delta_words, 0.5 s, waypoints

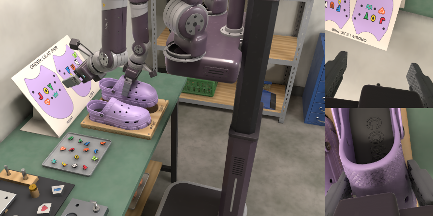R -160 797 1272, -30 95 9, 28 0 96, 85. L -285 545 961, -65 55 53, -51 21 -84, 94. Base. Camera 903, -1 58 81, 100 1 0

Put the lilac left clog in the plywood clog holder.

R left 2 down 17 away 2 ccw 1 tipright 2 close 10 L right 0 tipaway 0 B500500500
